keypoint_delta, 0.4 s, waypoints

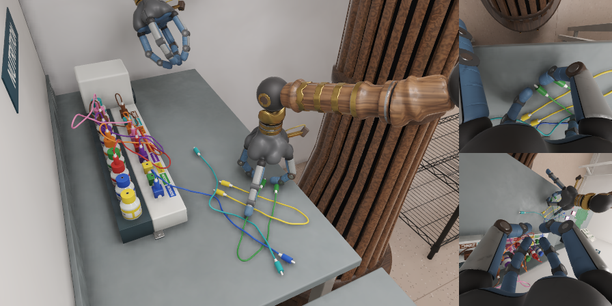R -157 437 979, 46 76 -46, -13 -45 -88, 28, tips 0 -24 179, 24 0 179, 0 24 179, -24 0 179. L 108 700 739, 0 100 0, 93 0 -38, 25, tips 0 22 162, 145 0 159, 0 -23 163, -146 0 158. Base. Camera 1562, 0 63 78, 100 -1 0

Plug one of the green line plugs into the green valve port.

R500500500i500500500m500500500r501500500 L497502491503500498495500501t500501501i502500499m500500500r500500500 B500500500
